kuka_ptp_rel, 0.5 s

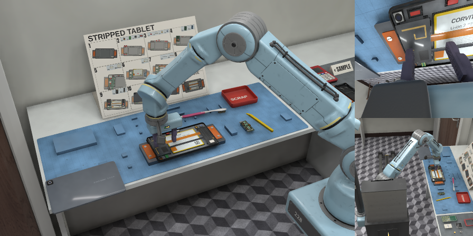R joints 53 51 3 88 -16 48 29, 427 -454 42, 1 0 -100, -100 0 -1, 50. Torso joints 517. Base. Camera 740 480 877, -30 -74 -60, -92 39 -2

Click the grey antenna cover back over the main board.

PTP_REL {A1 0.45, A2 -0.64, A3 -0.37, A4 1.41, A5 -0.05, A6 -0.61, A7 -0.33}
